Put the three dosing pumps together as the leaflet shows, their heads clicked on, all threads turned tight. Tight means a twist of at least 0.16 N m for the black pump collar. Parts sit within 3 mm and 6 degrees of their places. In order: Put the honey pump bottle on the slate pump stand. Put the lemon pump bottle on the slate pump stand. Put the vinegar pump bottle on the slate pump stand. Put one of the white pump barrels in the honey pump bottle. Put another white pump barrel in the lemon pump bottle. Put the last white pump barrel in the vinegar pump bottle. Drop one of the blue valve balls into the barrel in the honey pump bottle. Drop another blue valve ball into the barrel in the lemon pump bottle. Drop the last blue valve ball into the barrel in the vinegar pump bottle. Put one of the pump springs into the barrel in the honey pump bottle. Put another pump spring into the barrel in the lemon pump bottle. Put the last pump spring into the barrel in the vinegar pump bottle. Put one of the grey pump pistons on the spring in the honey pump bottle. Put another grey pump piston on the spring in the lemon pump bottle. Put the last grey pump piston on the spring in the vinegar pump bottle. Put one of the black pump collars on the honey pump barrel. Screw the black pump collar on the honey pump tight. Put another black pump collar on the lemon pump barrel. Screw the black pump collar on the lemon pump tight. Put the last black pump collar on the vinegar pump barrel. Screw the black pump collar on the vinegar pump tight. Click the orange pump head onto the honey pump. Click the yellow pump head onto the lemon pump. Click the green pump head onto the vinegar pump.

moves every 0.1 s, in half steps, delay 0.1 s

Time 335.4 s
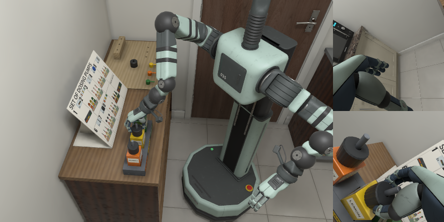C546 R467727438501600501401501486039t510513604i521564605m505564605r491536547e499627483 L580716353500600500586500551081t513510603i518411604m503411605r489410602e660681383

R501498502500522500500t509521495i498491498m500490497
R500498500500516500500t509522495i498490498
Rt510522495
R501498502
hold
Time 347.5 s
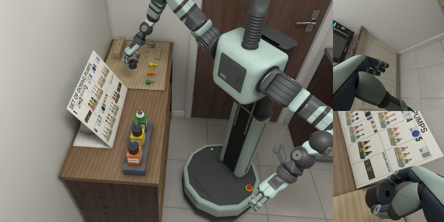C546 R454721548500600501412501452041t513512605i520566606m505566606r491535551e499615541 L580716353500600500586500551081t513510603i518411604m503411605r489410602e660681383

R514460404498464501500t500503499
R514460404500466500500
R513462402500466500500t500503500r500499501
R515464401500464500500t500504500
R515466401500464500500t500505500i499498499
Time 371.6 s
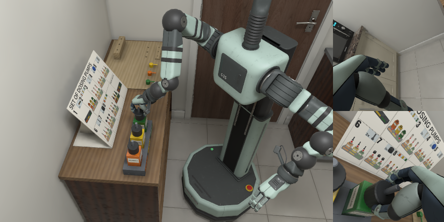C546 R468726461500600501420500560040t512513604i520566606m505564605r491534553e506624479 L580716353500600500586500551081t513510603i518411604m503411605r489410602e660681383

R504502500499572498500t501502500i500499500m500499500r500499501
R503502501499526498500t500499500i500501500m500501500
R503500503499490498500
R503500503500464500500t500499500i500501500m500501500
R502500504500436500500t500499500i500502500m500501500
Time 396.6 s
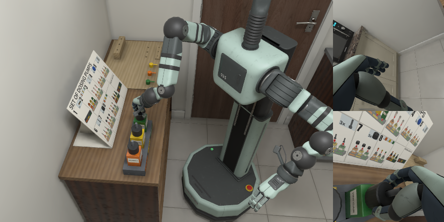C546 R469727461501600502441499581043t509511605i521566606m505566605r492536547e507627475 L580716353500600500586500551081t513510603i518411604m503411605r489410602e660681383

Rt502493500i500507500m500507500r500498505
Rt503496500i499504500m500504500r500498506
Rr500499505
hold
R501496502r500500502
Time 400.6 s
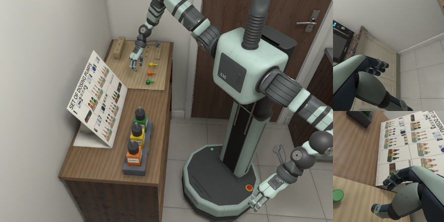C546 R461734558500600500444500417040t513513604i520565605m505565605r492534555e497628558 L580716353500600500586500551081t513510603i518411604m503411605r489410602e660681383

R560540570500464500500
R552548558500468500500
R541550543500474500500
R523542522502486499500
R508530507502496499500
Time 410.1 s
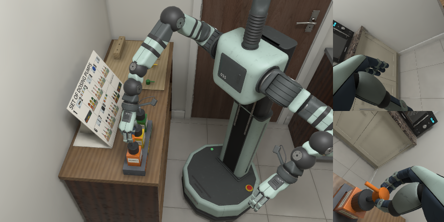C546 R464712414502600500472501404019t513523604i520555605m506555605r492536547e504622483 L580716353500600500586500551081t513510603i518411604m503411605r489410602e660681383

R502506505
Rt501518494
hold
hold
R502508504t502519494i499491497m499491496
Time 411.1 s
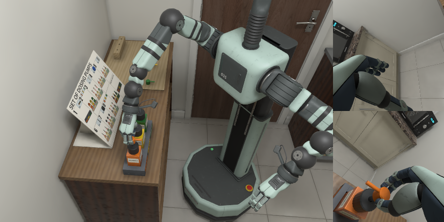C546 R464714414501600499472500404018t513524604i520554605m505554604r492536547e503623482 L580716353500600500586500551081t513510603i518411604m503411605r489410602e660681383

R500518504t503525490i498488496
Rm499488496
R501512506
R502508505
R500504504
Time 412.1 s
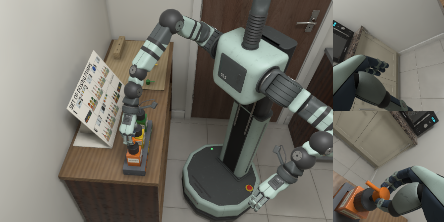C546 R464715414502600500472500404018t513524604i520555605m505554605r492536547e504623482 L580716353500600500586500551081t513510603i518411604m503411605r489410602e660681383

Rt501518494i498492498m500492497
R501498502t501517495
Rt501513496i499494498m500494498
R501496502t500504499i500498499m500498499
Rt500500499i501500500m500500499
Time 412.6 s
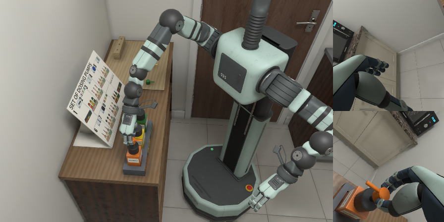C546 R464715414502600500472501404019t513523604i520555605m505555605r492536547e504623482 L580716353500600500586500551081t513510603i518411604m503411605r489410602e660681383

Rt500499500m500501500
Ri500501500
Rt500499500m500501500
R501500502t500498500i499503500m500503500
Rt500494500i500506500m500506500r500499502
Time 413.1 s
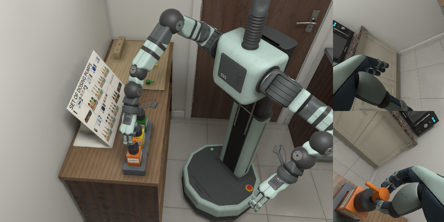C546 R464715414502600500472501404024t513521604i520557605m505556605r492536547e504623482 L580716353500600500586500551081t513510603i518411604m503411605r489410602e660681383

Rt500495500r500498505
R502498504r500498506
R502496504r500498505
R502484504m501501500r500499504
R500472504r500500503
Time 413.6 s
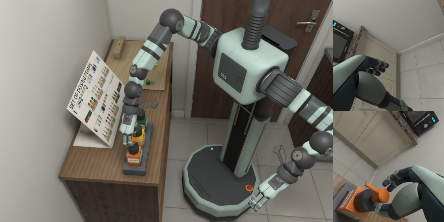C546 R465714414502600500472501404034t512516604i520563605m505562605r492534553e504623482 L580716353500600500586500551081t513510603i518411604m503411605r489410602e660681383

R501462513500498500500
R503458527500496500500
R502464558500492500500
R502476589500488500500i500501500
R503486604500486500500
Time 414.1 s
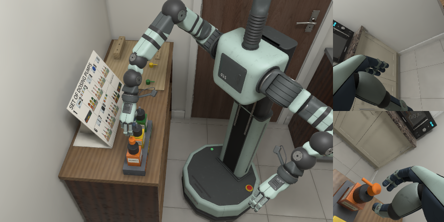C546 R465705423501600500476501403035t512516604i520563605m506563605r492534555e506616488 L580716353500600500586500551081t513510603i518411604m503411605r489410602e660681383

R502494608500484500500m500501500
R502502608499484498500
R502506608500486500500t500499500
R501510609500486500500
R501512609500486500500
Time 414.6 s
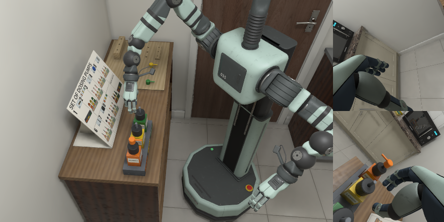C546 R465705452501600500490500401036t512515604i520563605m506564605r492534555e504609506 L580716353500600500586500551081t513510603i518411604m503411605r489410602e660681383

R501514609500486500500
R502516608502488499500i500501500
R502518607502488499500
R502518607500488500500
R502522608500488500500
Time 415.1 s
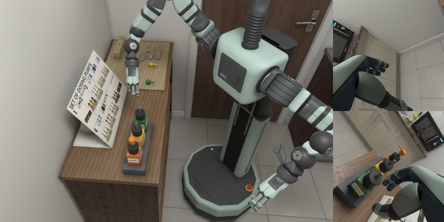C546 R465709481501600499502499400037t512515604i520564605m506564605r492534555e502609522 L580716353500600500586500551081t513510603i518411604m503411605r489410602e660681383

R503522606500488500500t500499500m500501500
R503522606502488499500
R503524606502490499500
R505526605500490500500
R505526605501490502500i500501500
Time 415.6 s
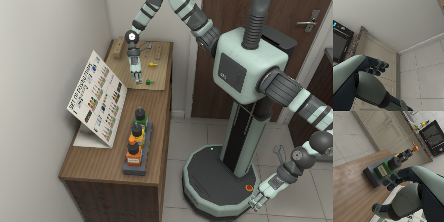C546 R465715510501600499513499401038t512514604i520564605m506565605r492534555e499613536 L580716353500600500586500551081t513510603i518411604m503411605r489410602e660681383

R507528604503490501500
R509528603502490499500
R509528603500492500500
R511530603500492500500
R513530604500492500500
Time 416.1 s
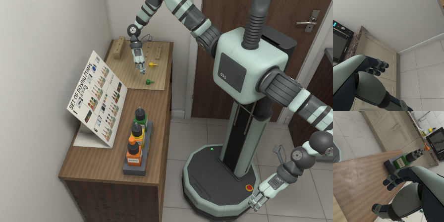C546 R467723538501600499522499402039t512514604i520565605m506565605r492534555e496621548 L580716353500600500586500551081t513510603i518411604m503411605r489410602e660681383

R513530602500492500500
R513532602502494499500
R514534601503494501500
R518536599501494502500
R520536598500494500500
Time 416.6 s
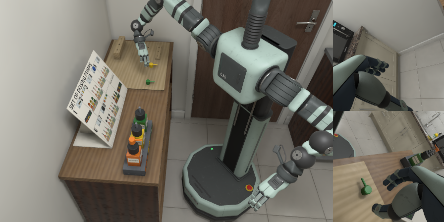C546 R470732566500600499529499404039t512514604i520565605m506565605r492534555e496634563 L580716353500600500586500551081t513510603i518411604m503411605r489410602e660681383

R519538597500496500500
R520542594500496500500
R521546581
R520546564503498501500
R512540536503498501500
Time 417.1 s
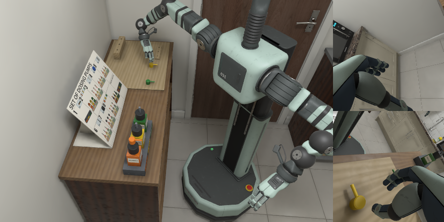C546 R475744591501600498532498405039t512514604i520565605m506565605r492534555e504655580 L580716354500600500586500551081t513510603i518411604m503411605r489410602e660681383

R506528513
R503514503
hold
hold
hold
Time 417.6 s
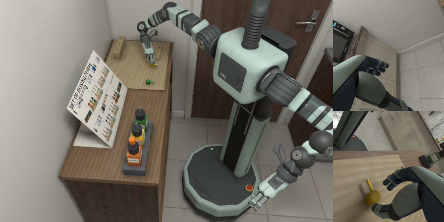C546 R476750594501600499533499405039t512514604i520565605m506565605r492534555e505663582 L580716353500600500586500551081t513510603i518411604m503411605r489410602e660681383

hold
hold
R503498497
R502498495
R501498497
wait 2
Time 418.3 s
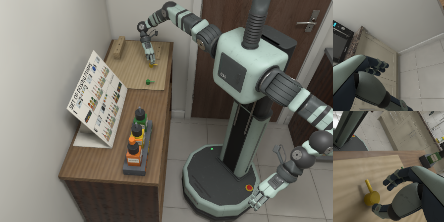C546 R476750594501600499533499405039t512514604i520565605m506565605r492534555e505662582 L580716353500600500586500551081t513510603i518411604m503411605r489410602e660681383

R503514501
R502528499
R502532499
R501526502
R503514501
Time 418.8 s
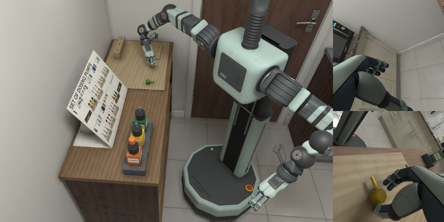C546 R476755594501600499533499405039t512514604i520565605m506565605r492534555e505666582 L580716353500600500586500551081t513510603i518411604m503411605r489410602e660681383

hold
hold
R502498499t500501500i500499500m500499500
Rt500505500i500495500m500495500
Rt500508500i500492500m500492500
Rt500510500i500490500m500490500
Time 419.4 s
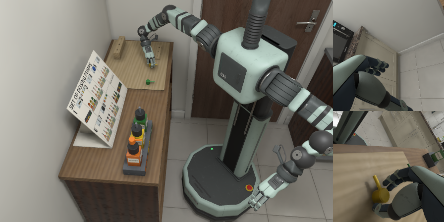C546 R476757594501600499533499405034t512516604i520562605m506562605r492534555e505667582 L580716353500600500586500551081t513510603i518411604m503411605r489410602e660681383

Rt501508499i499496500m500497499
Rt500498500i499500500m499500500
Rt500504499i499497499m500497499
Rt502518495i499489497m499489497r500500498
Rt504532487i498483494m499483493
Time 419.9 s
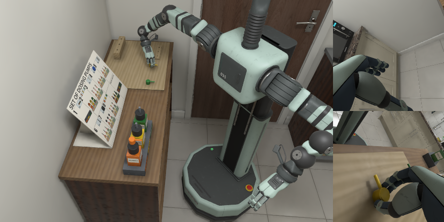C546 R476757594501600499533499405022t513522604i519556605m505556605r492534555e505667582 L580716353500600500586500551081t513510603i518411604m503411605r489410602e660681383

Rt504535483i498482493m499482492r500500497
Ri498482493
R502492499t504533484r500500498
R502484499t503530486i497483494m500484493r500500498
R500482500t502527488i497485495m501486494r500500498
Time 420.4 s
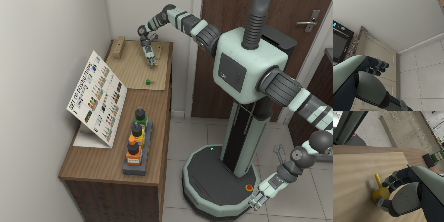C546 R476756594501600499533499405017t513525604i521555605m504554605r492534552e505667582 L580716353500600500586500551081t513510603i518411604m503411605r489410602e660681383

R502484499t502523491i498487496m501488495r500500498
R502488499t501520493i499489497m501490496r500500498
Rt501517494i498490497m500491496r500501498
Rt500515495i498492498m500492497r500501498
Rt500513496m500493497
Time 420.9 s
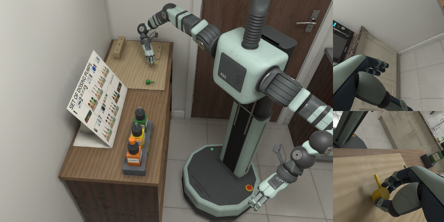C546 R476753594501600499533499405019t513524604i520555605m505555605r492535549e505665582 L580716353500600500586500551081t513510603i518411604m503411605r489410602e660681383

R502496499r500501499
R501486497t501516495m500491497r500501499
R500472489500498500500t501519494i499491497
R495456465t502520493i498490497m500490496
R493446435500498500500m499490496
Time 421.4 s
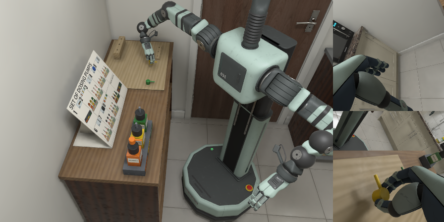C546 R476749592501600499533499406019t513523604i520554605m506555605r492536547e504662581 L580716354500600500586500551081t513510603i518411604m503411605r489410602e660681383

R489444413
R489448402500498500500
R490452399
R492454398497498499500
R493456400497498499500
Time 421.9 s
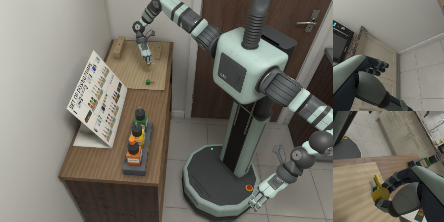C546 R473735567500600500535500406019t513524604i519555605m505555605r492536547e494640564 L580716353501600500586500551081t513510603i518411604m503411605r489410602e660681383

R493458400
R494460398
R494460398
R494460398
R494462398
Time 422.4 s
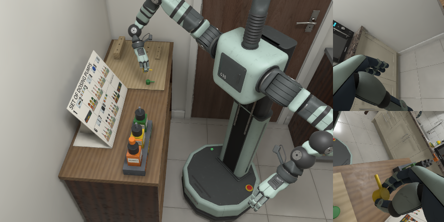C546 R470724538501600500536499407019t513524604i519555605m505555605r492536547e492625545 L580716353500600500586500551081t513510603i518411604m503411605r489410602e660681383

R494462398
R494462398
R496464397
R496466397
R495466395
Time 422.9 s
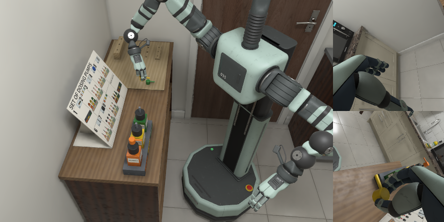C546 R469714509501600500536499407019t513524604i519555605m505555605r492536547e496615529 L580716353500600500586500551081t513510603i518411604m503411605r489410602e660681383

R495468395
R496470397
R496470397498498501500
R495472395
R495474395
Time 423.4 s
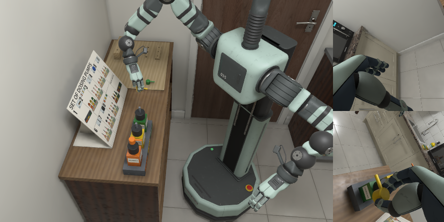C546 R468706480501600500537500407019t513524604i519555605m505555605r492536547e500611517 L580716353500600500586500551081t513510603i518411604m503411605r489410602e660681383

R497476394497500499500t501519494
R497478394497498499500
R495484395
R496490397498498501500
R498502411498496501500
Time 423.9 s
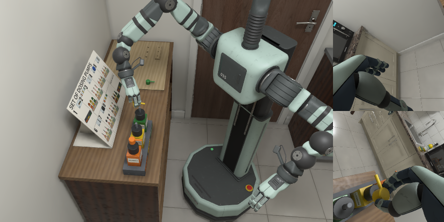C546 R466700450502600500538499407019t513524604i519555605m505555605r492536547e499614506 L580716353500600500586500551081t513510603i518411604m503411605r489410602e660681383

R498514431
R498522461
R500524489
R501514502t500518494i499490497
hold
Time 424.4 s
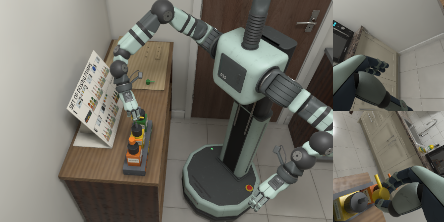C546 R466705436502600499539499408019t513523604i519555605m505555605r492536547e496621497 L580716353500600500586500551081t513510603i518411604m503411605r489410602e660681383

hold
hold
hold
R500500504
R501500506
R500500509
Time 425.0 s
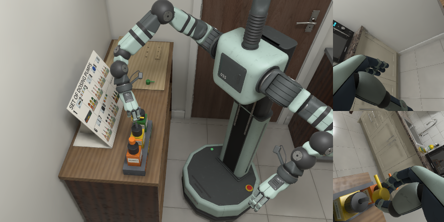C546 R466705436501600499539499408019t512523604i520554605m505555605r492536547e496621497 L580716353500600500586500551081t513510603i518411604m503411605r489410602e660681383

R499500507500498500500
hold
hold
R505506506
R509516509499502498500
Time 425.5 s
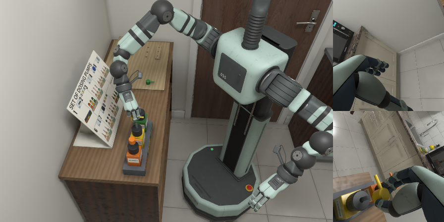C546 R466706437502600499540499408019t512523604i520554605m505555605r492536547e495621497 L580716353500600500586500551081t513510603i518411604m503411605r489410602e660681383

R505524506t502517494i499491497
R502528504
R502526504
R502522504
R502514504t502519494i498491497
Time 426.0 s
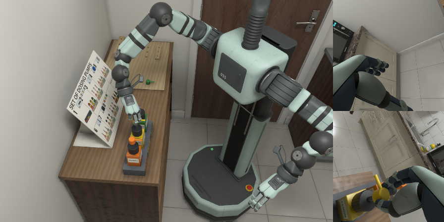C546 R467712438502600499539498408019t512523604i520554605m505555605r492536547e494624496 L580716353500600500586500551081t513510603i518411604m503411605r489410602e660681383

hold
hold
Rt502520493i499490497m500490496
Rt502521493
R500508504
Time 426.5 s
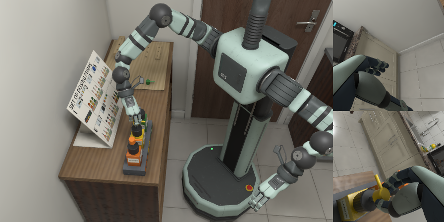C546 R467713438502600499539498408019t512523604i520554605m505554605r492536547e494624495 L580716353500600500586500551081t513510603i518411604m503411605r489410602e660681383

R500512504
R500516504
R500522504
R500524504
R500524504
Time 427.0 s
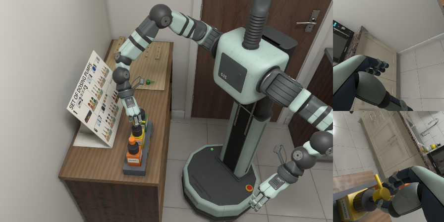C546 R467714438502600498539498408018t512523604i520554605m505554604r492536547e493625495 L580716353500600500586500551081t513510603i518411604m503411605r489410602e660681383

hold
hold
R499512507
R499508507
R501504506
R501500506
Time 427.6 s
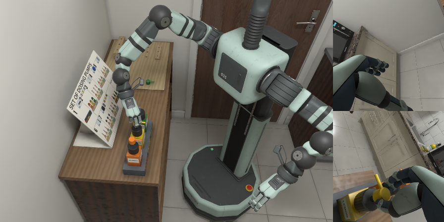C546 R467715437502600498539498408018t512523604i520554605m505554604r492536547e493626495 L580716353500600500586500551081t513510603i518411604m503411605r489410602e660681383

hold
hold
R501500502
R500498500t502516495i499492498m500492497
R500498500t501506499i499497499m500497499
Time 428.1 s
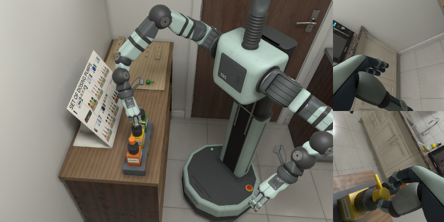C546 R467715438502600499539498408019t512523604i520554605m505554605r492536547e493625495 L580716353500600500586500551081t513510603i518411604m503411605r489410602e660681383

Rt500499500i500501500m500500499
Rm500501500
Ri500501500m500501500
Rt500499500i500501500m500501500
Rt500497500i500503500m500503500
